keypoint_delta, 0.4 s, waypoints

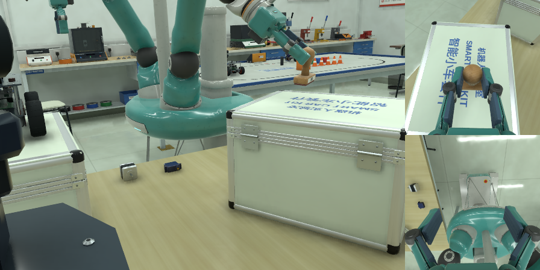R -462 12 1265, 0 100 0, -44 0 90, 96. L 215 74 806, 65 65 -40, -55 4 -84, 28. Camera 420, -1 29 96, 100 5 0

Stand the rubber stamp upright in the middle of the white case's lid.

R500500500 L542541499521482505504485483
